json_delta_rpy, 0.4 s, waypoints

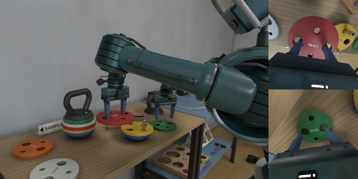R 407 -329 58, 0 -1 -100, 70 72 0, 80. L 513 2 143, 0 -1 -100, -34 -94 1, 68. Base. Camera 92 659 412, 45 -87 -20, -89 -46 3

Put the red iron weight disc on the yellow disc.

{"right": {"position": {"x": -1.2, "y": -0.5, "z": 0.3}, "rotation": {"roll": 0.2, "pitch": -0.2, "yaw": -0.2}}, "left": {"position": {"x": 1.7, "y": -11.6, "z": -1.3}, "rotation": {"roll": -0.3, "pitch": -0.4, "yaw": -2.0}, "grip": 0.53}, "base": {"forward": 0.2, "left": -0.1, "turn_left": 0.0}}
